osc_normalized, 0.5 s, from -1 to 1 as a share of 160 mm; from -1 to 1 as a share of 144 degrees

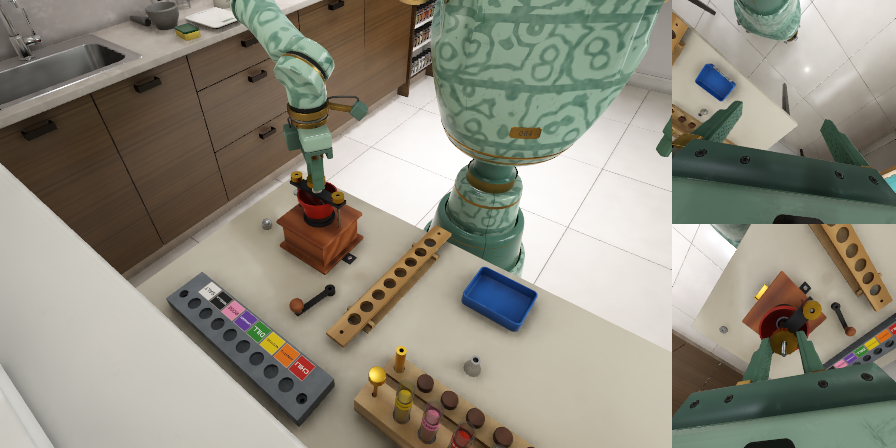R 311 -407 182, 0 1 -100, 92 40 0, 35. L 363 181 308, 0 1 -100, 0 100 1, 110. Base. Camera 917 -272 654, -71 -12 -70, -13 99 -4

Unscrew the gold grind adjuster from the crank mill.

[-0.003, -0.003, 0.013, -0.002, -0.003, 0.412, 1.00, 0.000, 0.000, 0.000, 0.000, 0.000, 0.000, -1.00, 0.000, 0.000, 0.000]
